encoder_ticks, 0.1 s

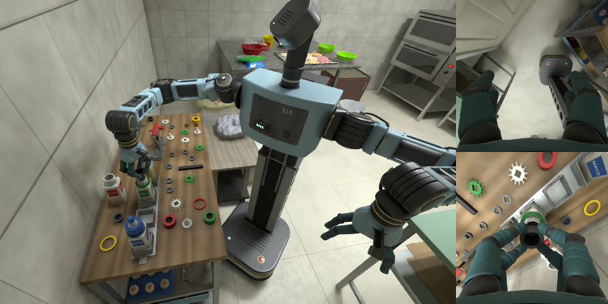R joints 60 68 -54 102 81 -99 24, 462 -359 1041, 0 0 -100, 100 10 0, 15, tips 19 -15 130, 19 16 130, -19 16 130, -19 -16 130. L joints 107 86 -89 124 -79 104 -50, 362 340 1140, 0 0 -100, 0 -100 0, 112, tips 19 66 131, 19 -66 131, -19 -66 131, -19 66 131. Torso joints 779. Base. Camera 733 192 1628, -64 -39 -66, -56 83 5
2727,2826,1428,3209,2967,922,2320,15,19,-15,130,19,16,130,-19,16,130,-19,-16,130,3261,3024,1039,3462,1152,3231,1478,112,19,66,131,19,-66,131,-19,-66,131,-19,66,131,779,0,0,2048

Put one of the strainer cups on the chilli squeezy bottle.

2728,2827,1422,3212,2967,927,2323,0,19,-9,128,19,4,126,-19,4,126,-19,-6,126,3259,3025,1037,3464,1150,3228,1477,112,19,66,131,19,-66,131,-19,-66,131,-19,66,131,781,0,0,2048
